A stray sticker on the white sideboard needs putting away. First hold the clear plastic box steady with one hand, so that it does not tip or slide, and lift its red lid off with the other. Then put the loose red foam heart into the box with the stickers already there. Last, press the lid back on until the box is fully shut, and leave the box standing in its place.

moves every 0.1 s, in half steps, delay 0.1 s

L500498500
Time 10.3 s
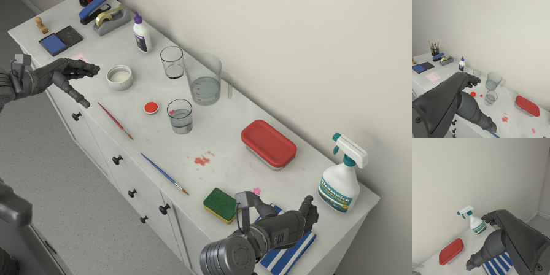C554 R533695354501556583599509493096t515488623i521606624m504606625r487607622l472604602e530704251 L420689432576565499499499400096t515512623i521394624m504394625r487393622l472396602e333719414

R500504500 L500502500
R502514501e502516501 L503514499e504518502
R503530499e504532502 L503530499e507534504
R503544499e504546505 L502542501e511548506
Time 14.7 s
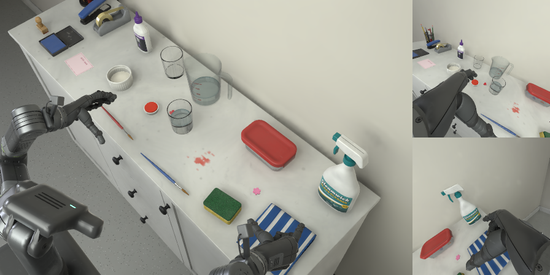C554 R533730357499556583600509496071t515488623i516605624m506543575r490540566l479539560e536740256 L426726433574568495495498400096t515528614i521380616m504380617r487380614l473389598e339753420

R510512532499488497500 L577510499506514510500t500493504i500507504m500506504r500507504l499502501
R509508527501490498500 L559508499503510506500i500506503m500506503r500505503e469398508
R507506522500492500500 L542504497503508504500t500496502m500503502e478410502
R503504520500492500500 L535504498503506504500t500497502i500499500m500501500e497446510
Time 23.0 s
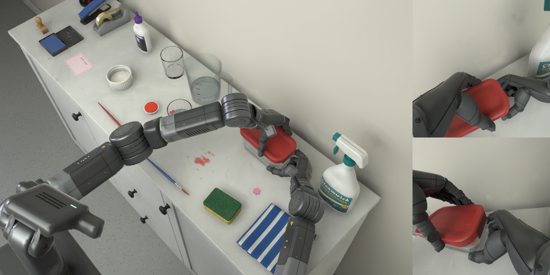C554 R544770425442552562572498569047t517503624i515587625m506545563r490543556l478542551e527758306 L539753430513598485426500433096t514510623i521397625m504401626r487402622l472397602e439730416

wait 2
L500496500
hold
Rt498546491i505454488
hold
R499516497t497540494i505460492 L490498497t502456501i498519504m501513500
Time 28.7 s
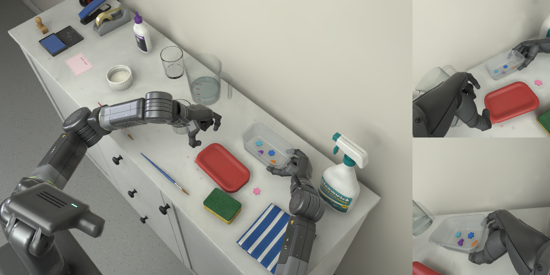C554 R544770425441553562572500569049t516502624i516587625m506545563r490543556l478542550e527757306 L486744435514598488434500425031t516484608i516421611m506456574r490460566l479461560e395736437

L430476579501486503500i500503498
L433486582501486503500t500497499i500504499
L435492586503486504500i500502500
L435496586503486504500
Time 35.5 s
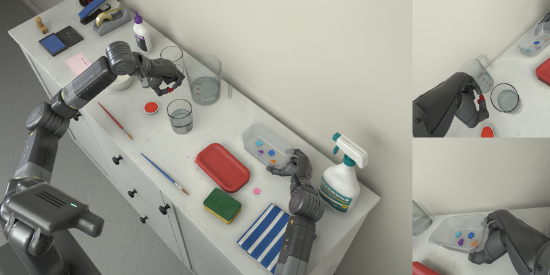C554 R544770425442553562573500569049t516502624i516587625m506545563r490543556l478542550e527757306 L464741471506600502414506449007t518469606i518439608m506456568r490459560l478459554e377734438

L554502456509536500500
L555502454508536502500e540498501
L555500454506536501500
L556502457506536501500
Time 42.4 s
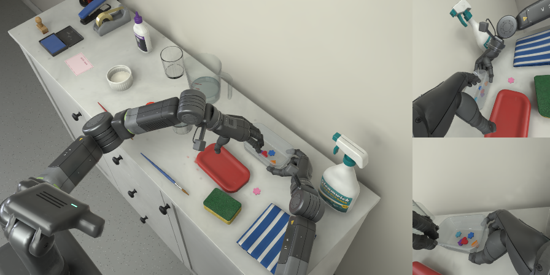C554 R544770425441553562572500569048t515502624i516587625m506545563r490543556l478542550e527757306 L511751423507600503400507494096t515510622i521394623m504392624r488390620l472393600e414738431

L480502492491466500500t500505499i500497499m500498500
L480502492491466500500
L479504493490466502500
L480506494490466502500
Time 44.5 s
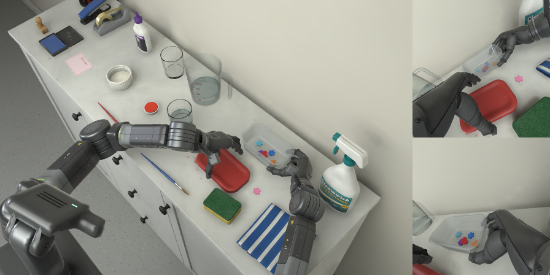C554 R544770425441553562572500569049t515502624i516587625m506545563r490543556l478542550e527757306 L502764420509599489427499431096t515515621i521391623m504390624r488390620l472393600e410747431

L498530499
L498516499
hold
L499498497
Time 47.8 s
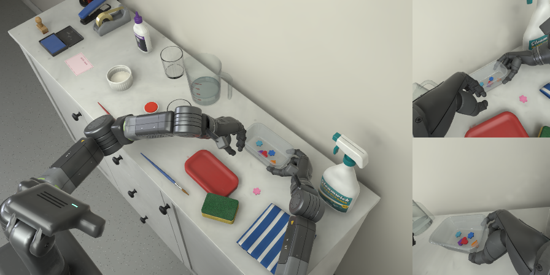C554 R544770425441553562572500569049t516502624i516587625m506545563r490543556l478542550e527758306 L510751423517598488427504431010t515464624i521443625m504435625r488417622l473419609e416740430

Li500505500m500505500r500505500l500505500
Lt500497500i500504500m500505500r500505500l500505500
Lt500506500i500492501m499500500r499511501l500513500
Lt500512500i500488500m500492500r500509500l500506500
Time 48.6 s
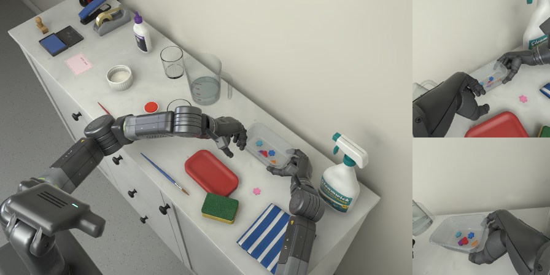C554 R544770425441553562572500569049t515502624i515587625m506545563r490543556l478542550e527758305 L510751423517598488427504431036t515479625i521429626m504426626r487426622l473424610e416740430

Lt500520499i500481499m500486500r500483500l500486498
Lt500518500i500482500m500484501r500486500l500487496
Lt500514500i500484500m500483500r500482500l500488495
Lt500515497i500483496m500480497r500484498l500486493
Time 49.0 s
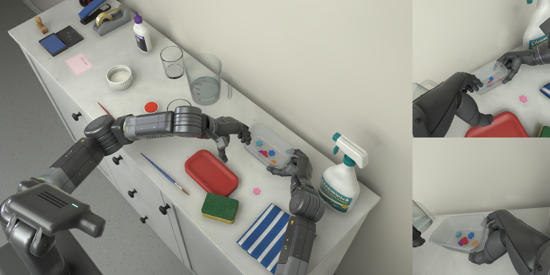C554 R544770425441553562572500569049t515502624i515587625m506545563r490543556l478542550e527758305 L510751423517598488427504431083t515502624i521403626m504407626r487406622l473405607e416740430

Lt500518493i500484493m500482494r501485496l499484490
Lt503519491i500482489m500478489r500481489l499484488
Lt501519489i500481487m500483489r500480487l498485487
L496498498t500510494i500493494m500498499r500495498l499500500
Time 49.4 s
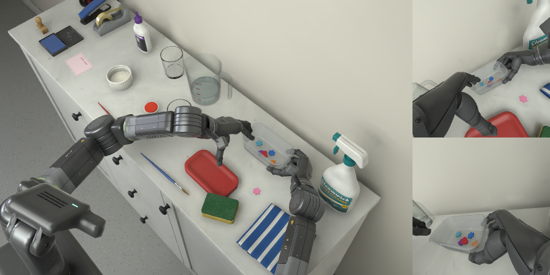C554 R544770425441553562572500569049t515502624i515587625m506545563r490543556l478542550e527758305 L510751423517598488427504431096t517523617i521384619m504383618r488384615l472387596e416740430

L486498493t499492504i500508504m500509506r500508506l500505504
L473502486501500503500t498487507i500512508l501509507
L454504476500500504500t499489506m500506504
L441510467501500507500t501496502
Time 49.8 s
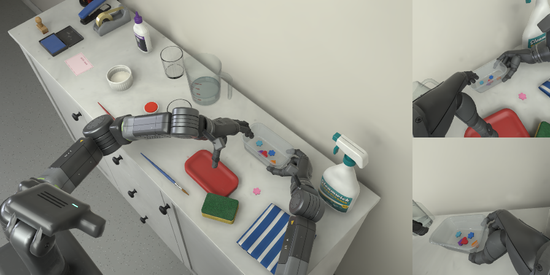C554 R544770425441553562572500569049t515502624i515587625m506545563r490543556l478542550e527758305 L507751421516598489427504431096t515520619i521387620m504388622r487387618l472390598e413741431

L438520468501500507500t501499501
L445530471501500507500
Rt499523499 L461532480499500506500t499500500
L479526489
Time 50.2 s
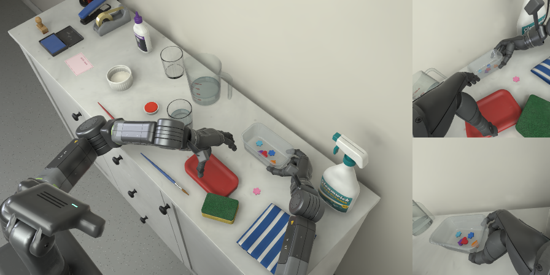C554 R544770425441553562572500569049t515502624i515587625m506545563r490543556l478542550e527758306 L494756415512599489428501431096t516517620i521389621m504388622r487388619l472391599e406745433

L491516495
hold
hold
hold
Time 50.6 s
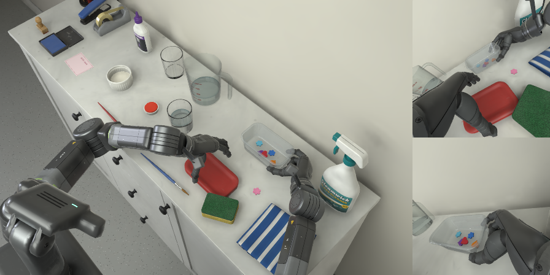C554 R544770425441553562572500569048t515502624i515587625m506545563r490543556l478542550e527757306 L493759414510599489428500431096t515517620i521389621m504388622r487388619l472391599e405747433

hold
L501512498
L503528499499500502500
L500538500
L500540500
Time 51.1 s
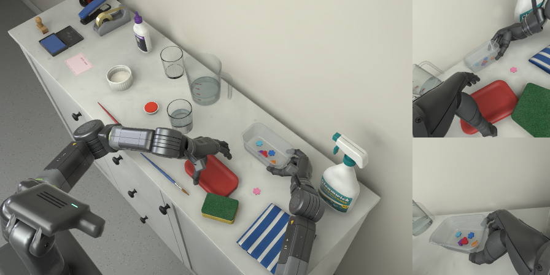C554 R544770425441553562572500569048t515502624i515587625m506545563r490543556l478542550e527757306 L493764414509599488427499431096t515517620i521389621m504388622r487388619l472391599e404749432

L498538499e489512499
L498528499
L498514499
hold
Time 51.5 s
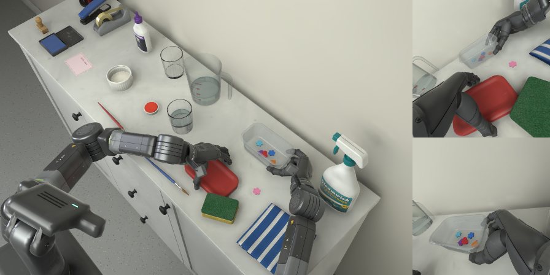C554 R544770425441553562572500569048t515502624i515587625m506545563r490543556l478542550e527758306 L493771415509599488428499431096t515517620i521389621m504388622r487388619l472391599e402751432

hold
Lt500497502i500502502m500503502r500503502l500503503
Lt500492504i500507504m500508503r500509503l500507505
Lt500488504i500513504m500512503r500512502l500510506
Lt500487502i500513502m500512501r500512501l500509505
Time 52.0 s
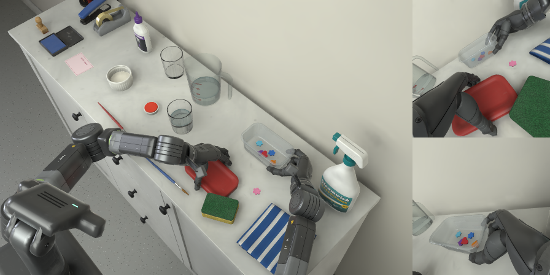C554 R544770425441553562572500569048t515502624i515587625m506545563r490543556l478542550e527758306 L493771415509599488428499431096t515515622i521391623m504391624r487391620l472394601e402752432

Lt500493502i500504501m500499500r500503500l500502501
Lt500493502i499500500
Lt500490503i500500501m500498501r500502501l500494497
Lt500489503i500505502m500503501r500503501
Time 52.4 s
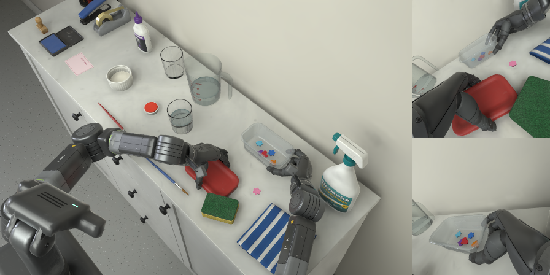C554 R544770425441553562572500569048t515502624i515587625m506545563r490543556l478542550e527758306 L493771415509599488428499431096t516510624i521396625m504396625r487399621l472399604e402751432

Lt499488503i500509503m500506501
Lt499487503i500510503
Lt499485503m500503500l500501500
L500498500t499483504i500510503
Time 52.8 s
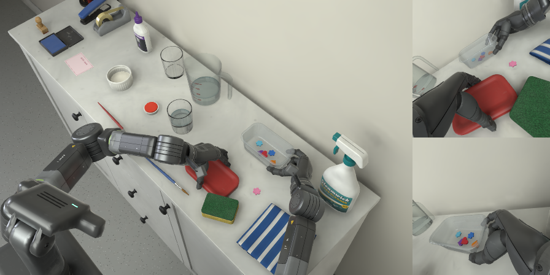C554 R544770425441553562572500569048t515502624i515587625m506545563r490543556l478542550e527758306 L493771415510599488428499431096t515510624i521396625m504398626r487399622l472395602e402751432

L503488504t499482504m500503500l499500500
L505472507t499481504i500511503l500497498
L514450512499500497500t500480504m500504500
L525436517500500496500t501478504i499512503l500499499
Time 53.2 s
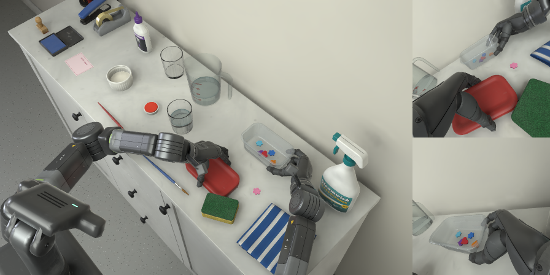C554 R544770425441553562572500569048t515502624i515587625m506545563r490543556l478542550e527758306 L494767416510599488428499431096t515510624i521397625m504398626r487399622l472395601e404749432

L541428521500500491500
L559430521500502487500t501476504i499513503m500505500r500504501
L570444525500502487500
L578460532500502487500t499474503i500515503m500506500r501504501
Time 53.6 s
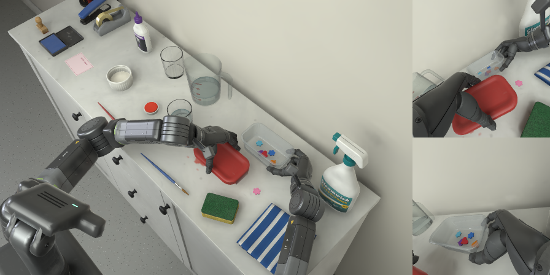C554 R544770425441553562573500569048t515502624i515587625m506545563r490543556l478542550e527758306 L503754420515598488427503432096t516509624i521397625m504398626r487399622l472394601e410744432

L581478535500500487500
L583490539500500487500t499472503i500516503m500507500
L578502536501500489500e542488479
L568508533500500491500t499470503i500517504m500508501r500505501
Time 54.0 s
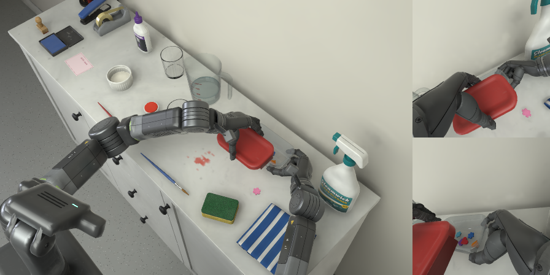C554 R544770425441553562572500569048t515502624i515587625m506545563r490543556l478542550e527758306 L522749429524596487427509432095t516508624i521398625m504398625r488399622l472394601e423739427

L551508524
L535506516t500468503i499518504m500509501
L516502508502500496500t500466503i499520504
hold
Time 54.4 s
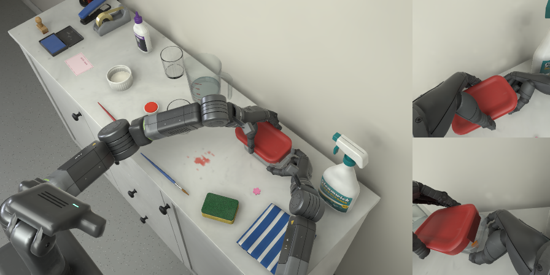C554 R544770425441552562572500569048t515502624i515587625m506545563r490543556l478542550e527758305 L533751433527595486427511432095t515508624i521397625m504399626r487399622l472394601e428738424

Lt501463502
Lt501462502i499520503m501509500r501505501
Rt501523499 Lt501460502i499521503
hold
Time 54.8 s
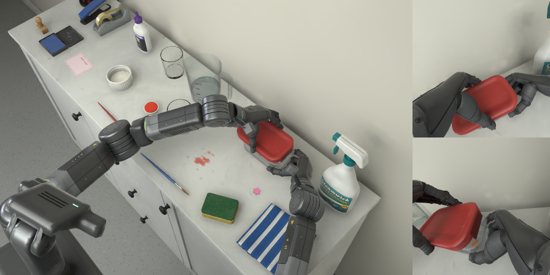C554 R544770425441553562572500569048t515502624i515587625m506545563r490543556l478542550e527758305 L533751434528595487427512433095t515508624i521397625m504399626r487399622l472394601e428738424

Lt500460502i499523504m500512501
Lt500458501r500506501
L497500501
Lt500456501i500525504m500513500l500501501
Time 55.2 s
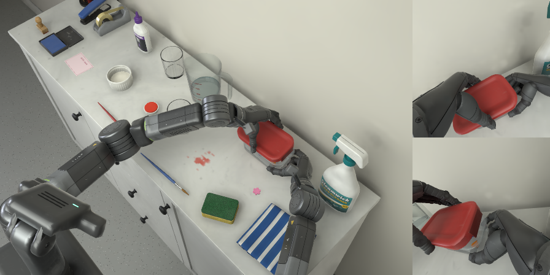C554 R544770425441553562572500569048t515502624i515587625m506545563r490543556l478542550e527758305 L533751434528595487427512433095t516507625i521397625m504398626r487399622l472394601e428738424

L498498499t500455500i500526504r501507501
Lt500454500i500527504m501514500
L497502496497500501500t500452500i499527504
L496510498495500502500t501451499i499528503
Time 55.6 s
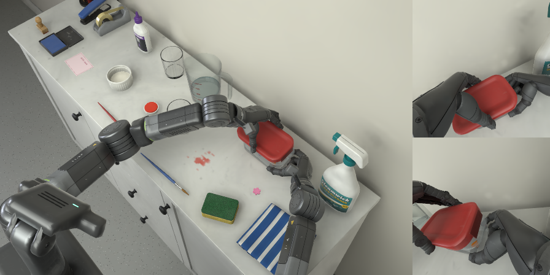C554 R544770425441553562572500569048t515502624i515587625m506545563r490543556l478542550e527758305 L533751434528595487427512432094t515507625i521397625m504399626r488399622l472395602e428739424

L496514498493500501500
L496514498t501449499m500514500
L498510499
L501502498
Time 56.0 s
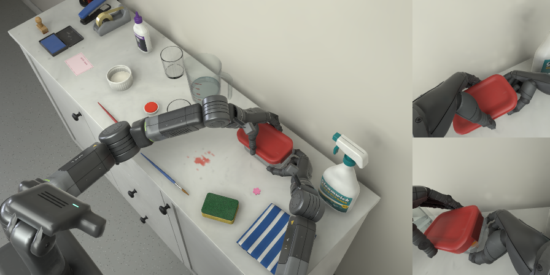C554 R544770425441553562572500569048t515502624i515587625m506545563r490543556l478542550e527758305 L532754433527595483427509432094t515507625i521398625m504399626r488399622l472395602e427740424

L504498497
L508496497
L512496499
L512496499
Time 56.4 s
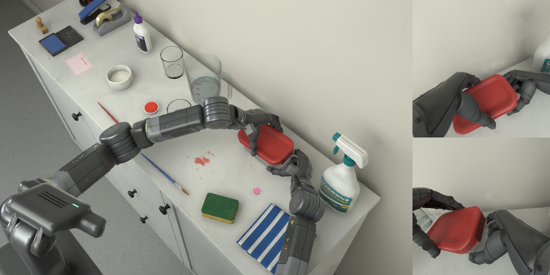C554 R544770425441553562572500569048t515502624i515587625m506545563r490543556l478542550e527758305 L533755433527595483427509432094t515507625i521398625m504399626r488399622l472395602e428740423

L507500499504500502500
L505502498504500505500
L504504497506500505500
L505504496508500506500
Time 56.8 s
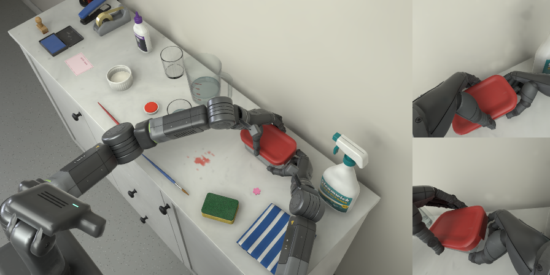C554 R544770425442553562573500569048t516502624i515587625m506545563r490543556l478542550e528758305 L535755433525596485427509432094t515507625i521398625m504399626r487399622l472395602e430739422

L504504497505500507500
L502504501497500510500
Rt499522499 L501506503490500511500
L504508502487502511500
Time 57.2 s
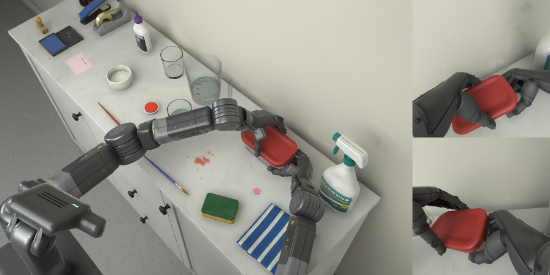C554 R545770425442553562573500569048t516503624i515587625m506545563r490543556l478542550e528758305 L536757433519597487427506432094t515507625i521398625m504399626r487399622l472395602e433737420

L500508500491502509500
L495506497
L491504495
hold
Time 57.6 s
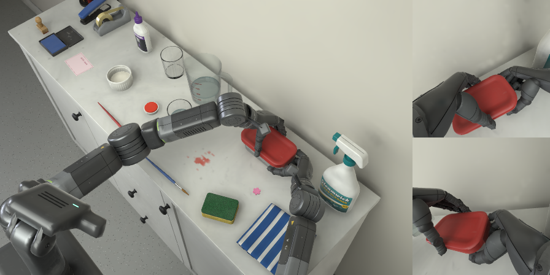C554 R545770425442553562573500569048t515503624i515587625m506545563r490543556l478542550e528758305 L536758433513597481426497433094t516507625i521398625m504399626r487399622l472395602e436735418

Lt500450499m501515500r500508501
hold
hold
L498512499
L498520499
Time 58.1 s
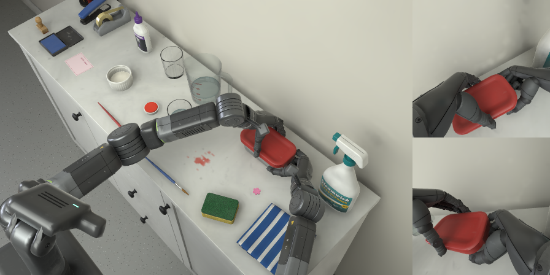C554 R544770425441553562573500569048t515503624i515587625m506545563r490543556l478542550e528758305 L535758433513597481426497433094t516507625i521398625m504399626r487399622l472395602e435736419

L496526498
L496534498t498450499r501508501
L498538499t501447498i499528503m500513500r501506501
L498542499
